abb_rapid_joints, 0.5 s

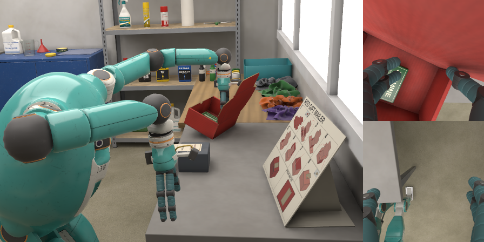R joints 95 99 -63 127 -81 83 -37, 414 -317 953, 12 0 -99, -1 -100 0, 126, tips 0 -75 145, 12 74 147, -12 74 147. L joints 90 90 -69 61 -80 88 -98, 519 582 922, 0 0 -100, -2 -100 0, 67, tips 0 43 145, 12 -42 147, -12 -42 146. Torso joints 415. Base. Camera 573 -1273 1463, -13 94 -30, 99 12 -4
T_ROB_R: MoveAbsJ [94.7,99.4,-63.0,127.0,-80.9,83.2,-37.3], vmax, fine, tool0;
T_ROB_R: g_MoveTo 126.1;
T_ROB_R: Set_thumb [0.0,-75.3,145.4];
T_ROB_R: Set_index [11.5,74.1,146.9];
T_ROB_R: Set_middle [-11.5,74.4,146.6];
T_ROB_L: MoveAbsJ [89.9,89.7,-69.4,61.4,-79.7,88.3,-97.7], vmax, fine, tool0;
T_ROB_L: g_MoveTo 67.3;
T_ROB_L: Set_thumb [0.0,42.7,145.3];
T_ROB_L: Set_index [11.5,-41.8,146.5];
T_ROB_L: Set_middle [-11.5,-41.7,146.4];
Set_torso [415.3];
Set_base [0.0,0.0,0.0];

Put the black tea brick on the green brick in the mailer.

T_ROB_R: MoveAbsJ [94.8,99.4,-63.0,127.2,-80.9,83.2,-37.1], vmax, fine, tool0;
T_ROB_R: Set_thumb [0.0,-75.2,145.5];
T_ROB_R: Set_index [11.5,74.0,147.0];
T_ROB_R: Set_middle [-11.5,74.4,146.7];
T_ROB_L: MoveAbsJ [99.1,71.5,-70.0,47.4,-86.0,92.8,-70.0], vmax, fine, tool0;
T_ROB_L: g_MoveTo 68.3;
T_ROB_L: Set_thumb [0.0,43.4,145.3];
T_ROB_L: Set_index [11.5,-42.6,146.5];
T_ROB_L: Set_middle [-11.5,-42.5,146.4];
Set_base [0.0,0.1,0.0];
